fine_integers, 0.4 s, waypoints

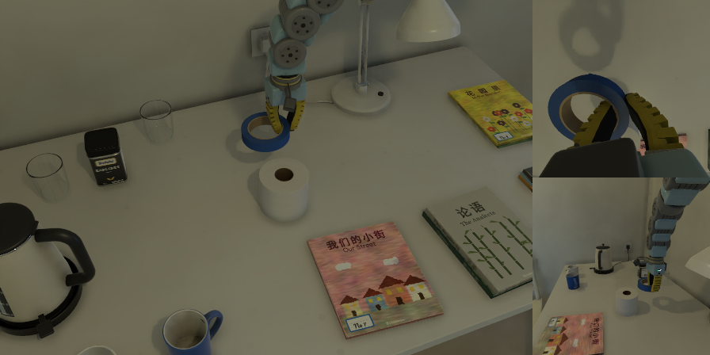R 681 -187 130, 0 0 -100, -92 39 0, 12. Base. Camera 1353 496 942, -47 -52 -71, -74 67 0
68074,-18669,13033,17413,-26138,49,1194,0,0,0

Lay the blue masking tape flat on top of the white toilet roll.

70857,-11383,13056,17435,-26130,62,585,0,0,0
